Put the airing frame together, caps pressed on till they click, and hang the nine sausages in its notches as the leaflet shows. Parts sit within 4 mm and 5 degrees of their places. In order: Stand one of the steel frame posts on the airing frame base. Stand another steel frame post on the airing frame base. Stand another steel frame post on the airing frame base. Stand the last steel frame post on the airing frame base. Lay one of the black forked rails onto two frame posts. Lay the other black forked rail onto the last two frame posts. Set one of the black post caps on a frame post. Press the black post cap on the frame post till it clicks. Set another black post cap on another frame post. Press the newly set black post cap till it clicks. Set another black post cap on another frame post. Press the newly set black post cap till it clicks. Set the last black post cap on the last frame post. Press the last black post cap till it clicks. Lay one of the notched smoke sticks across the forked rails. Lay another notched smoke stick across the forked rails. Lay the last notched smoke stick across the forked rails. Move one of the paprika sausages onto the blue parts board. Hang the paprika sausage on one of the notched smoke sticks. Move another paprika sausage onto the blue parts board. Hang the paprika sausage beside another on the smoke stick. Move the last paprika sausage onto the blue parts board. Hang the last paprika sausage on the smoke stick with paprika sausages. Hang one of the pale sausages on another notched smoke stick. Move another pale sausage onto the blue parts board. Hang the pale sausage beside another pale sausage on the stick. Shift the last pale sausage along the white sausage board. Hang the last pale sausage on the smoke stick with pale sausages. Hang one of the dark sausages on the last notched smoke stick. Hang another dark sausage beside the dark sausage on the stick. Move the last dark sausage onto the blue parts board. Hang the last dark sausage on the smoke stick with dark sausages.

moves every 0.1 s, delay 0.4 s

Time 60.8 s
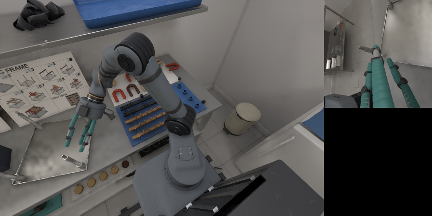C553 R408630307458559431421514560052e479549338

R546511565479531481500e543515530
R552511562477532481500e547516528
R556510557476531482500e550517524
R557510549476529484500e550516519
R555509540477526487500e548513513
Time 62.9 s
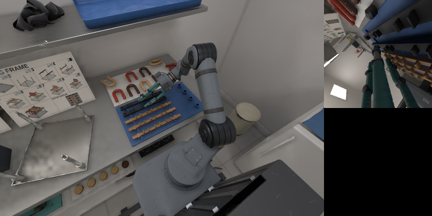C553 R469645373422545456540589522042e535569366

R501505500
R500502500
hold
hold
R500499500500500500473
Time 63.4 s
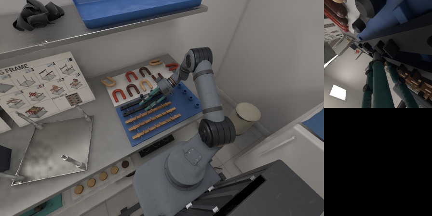C553 R469654373422545456539589522042e534575369

hold
hold
hold
hold
R500499500
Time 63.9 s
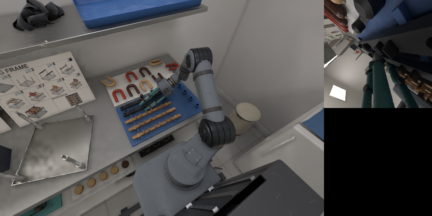C553 R469654373422545456539589522036e534575369

R500492500
R499484499
R492474498
R483466497500501500500
R470465496500502500500
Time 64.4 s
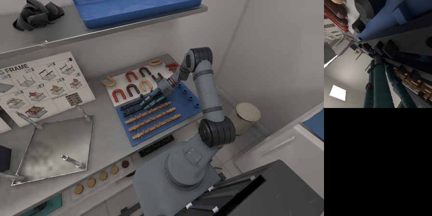C553 R469653373422545456540589522026e534575369

R461467494500503500500
R456468493500504500500
R456469494500504501500
R456468494500504501500
R455468494500504501500
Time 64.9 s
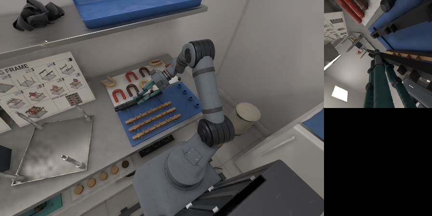C553 R459637372421546458541589521026e531564362

R454470494500504500500
R453474494500504500500
R450480494500505501500e479498490
R448488493500505501500
R448495493501505501500
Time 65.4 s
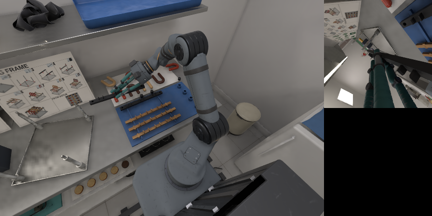C553 R431618368419546464542589518026e517552351

R445499493501505501500
R445502493500506500500
R446503494500506500500
R446503494501505501500
R446504494501505501500
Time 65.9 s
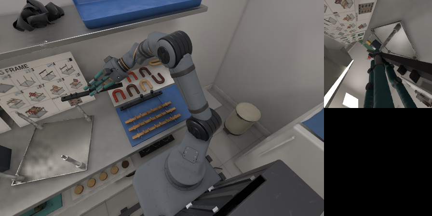C553 R402612363416545471543589515026e502552348

R446504494501506500500
R449503494501506500500
R461502495
R475501498501503501500
R489501501
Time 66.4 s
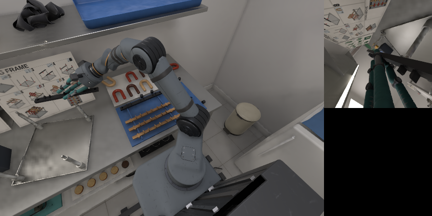C553 R375613360414545477544589511026e486556347

hold
hold
hold
R500500500
hold
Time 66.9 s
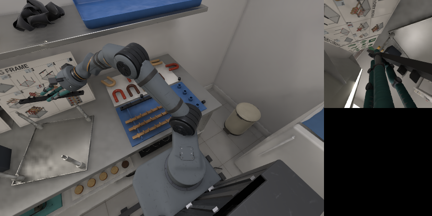C553 R359614358413545482544589509026e472560345

R498499494
R495499485
R493499476
R491499471
R493500476501500500500
R496502486
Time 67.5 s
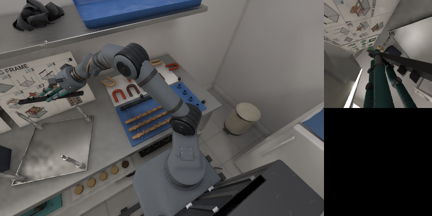C553 R358614355413545482544589509026e472559343

R499504495
R500505499
R500506499
R500509500
R501511501
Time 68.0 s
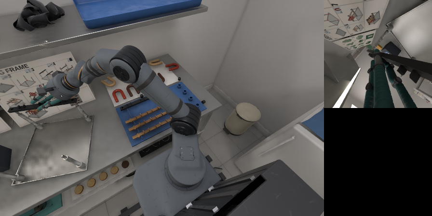C553 R355614345413545483544589510026e471558338

R501513500
R500512500
R500508500
R500505500
hold
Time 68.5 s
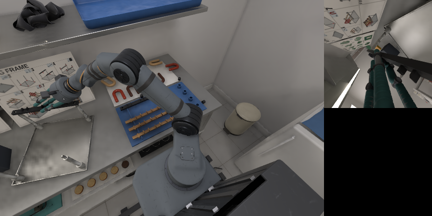C553 R355620344413545482544589510026e470562339

hold
hold
hold
R500503500500500499516
hold
hold
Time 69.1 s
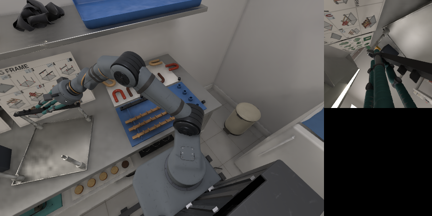C553 R355622344412545482544589510026e469563339

hold
hold
hold
R501497501
R503491501
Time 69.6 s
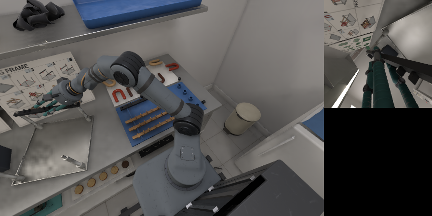C553 R355622344413545482544589510042e469563339

R509484502
R516479502501500499500
R527480505501499498500
R538485507501497496500
R547492510501496494500
R552498511502495493500
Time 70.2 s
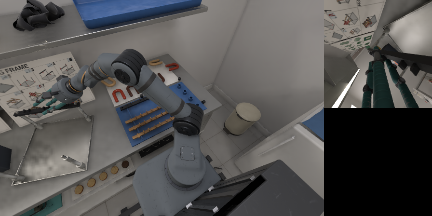C553 R358617345413546483545589510042e474558338

R555504511502495493500
R555508513502495493500
R553511516502494492500
R552514517502494492500
R551516519502495492500
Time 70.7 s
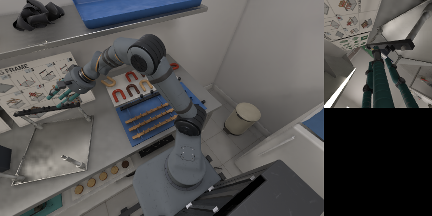C553 R378611349417552480550585515042e488549338

R551518520502495492500
R550519520502495493500
R549521521501495493500
R548522522501495492500
R547522523502495492500
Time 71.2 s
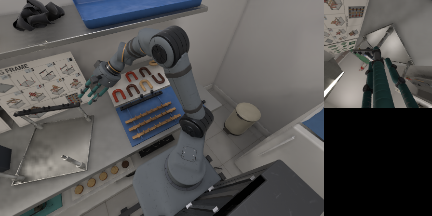C553 R410618359427565476560576524043e505545342

R547523523502495493500
R546524523502495493500
R544524523502496493500
R540524521502496494500e512513516
R533520518502497495500
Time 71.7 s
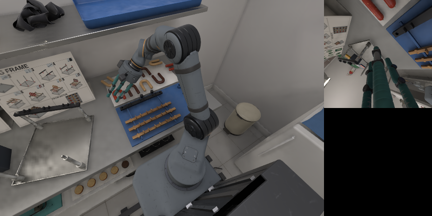C553 R435629370438573473566568531043e512547347

R523513512502498496500
R512507507
R505503503500499499500
hold
hold
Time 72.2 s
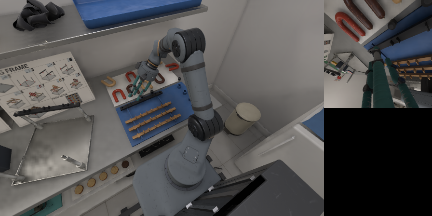C553 R458642382448581472571559539043e518553356

hold
R499505499
R499512499
R499519500
R500523501
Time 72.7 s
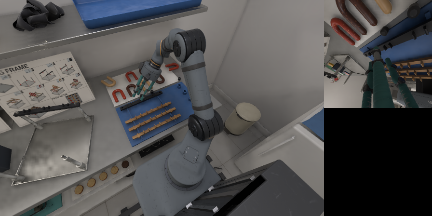C553 R461643383450582471571558540043e519554357

R500520500
R500514500501501500500
hold
R500501500
hold
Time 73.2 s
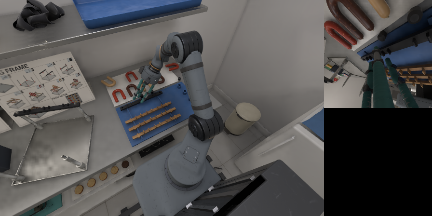C553 R460651383450582471571558540042e517557360

hold
R499500500500500499473
hold
R500500500500500500500
hold
hold
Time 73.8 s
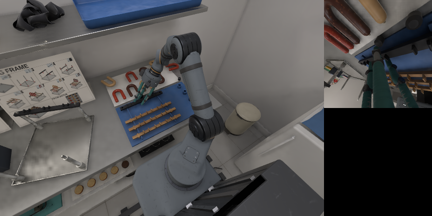C553 R460654383450582472572557540042e517558361

R500499500
R500493500
R499485499
R494477494
R488474487500501500500
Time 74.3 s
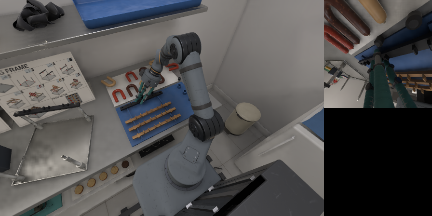C553 R460654383450582472572557540027e517558361

R478477477499502500500
R470482468499503500500
R465486463500503500500
R463487462500503500500
R462486462500503500500
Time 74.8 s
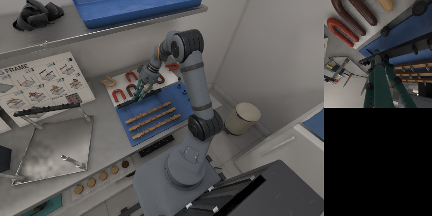C553 R456644379450582473572557539026e516551353

R463487462500503500500
R463487461499504501500
R463487462499504501500
R463487463500503500500
R462487462500503500500
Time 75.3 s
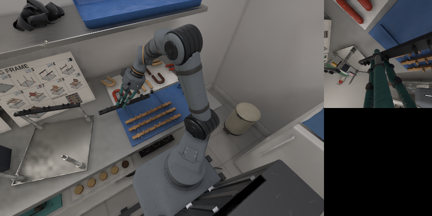C553 R436636359448582477575557534026e509544339

R462487461500504501500
R463487462500504501500
R462486462500504501500
R462487462500504500500
R462487462500504500500e478501486
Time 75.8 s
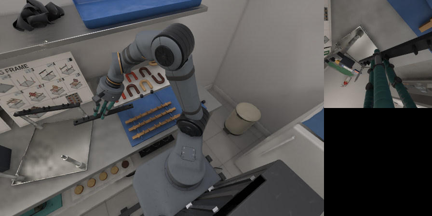C553 R415629337447582480577557529026e501540329

R462487461500504501500e476503486
R462486461500504501500
R462486462500504501500
R463488463500504501500
R467489466500504501500
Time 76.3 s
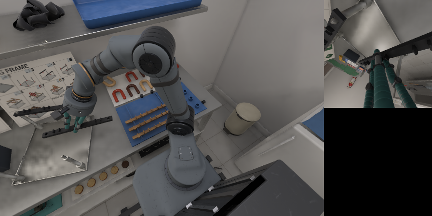C553 R394622316445582484579557523026e488540321

R475491474500503501500
R484494483500502501500
R492496493
hold
hold
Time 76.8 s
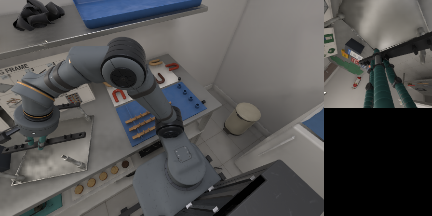C553 R375615296444582488580557518026e472541311

hold
hold
R497500491
R493500482
R489501474
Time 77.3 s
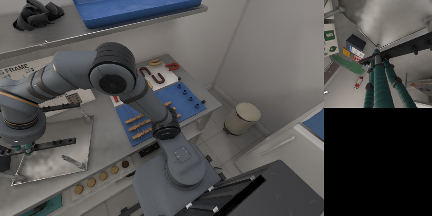C553 R371614293443581488580558516026e470542310

R487501472500501500500
R490502479
R495503490499500500500
R499503497
R501504500
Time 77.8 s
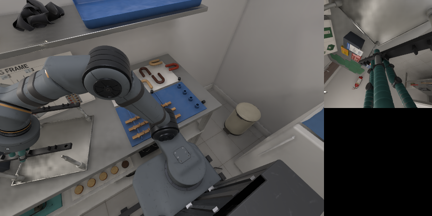C553 R368614284444582488580558516026e465543305

R501507500
R500510500
R500512500
R500513500
R500511500
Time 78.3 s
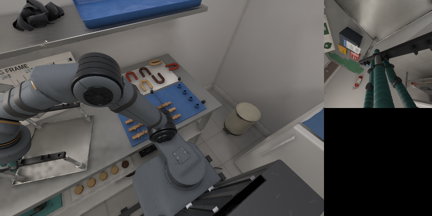C553 R366616280443582488580558516026e463544304

R500507500
R501504500
hold
hold
hold
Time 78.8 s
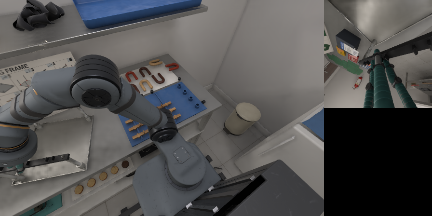C553 R365622280443581488580558516026e462545304

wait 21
R500504500500500499516
hold
hold
hold
hold
hold
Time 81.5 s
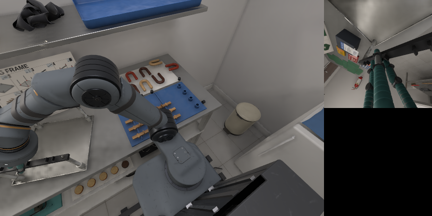C553 R366623280444582488580558516032e462545303

R500499500
R502493500
R504486502
R508479506
R513476511500500501500
R521480520500500502500
